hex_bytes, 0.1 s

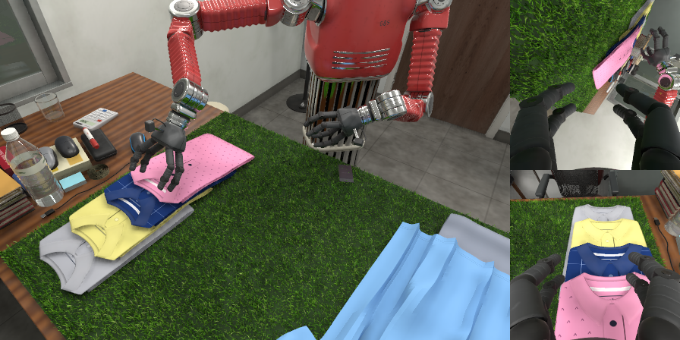R -276 573 614, -44 70 -56, -79 0 62, 99, tips 18 -58 147, 18 58 147, -18 58 147, -18 -58 147. L 182 581 813, -88 46 6, -45 -82 -36, 60, tips 18 38 147, 18 -38 147, -18 -38 147, -18 38 147. Camera 692, 0 67 74, 100 0 0

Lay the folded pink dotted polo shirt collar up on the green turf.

84386B87B80380E7FD35780080080080080080080080080080080080080080080080080080084E800800800800800800800800800800800800
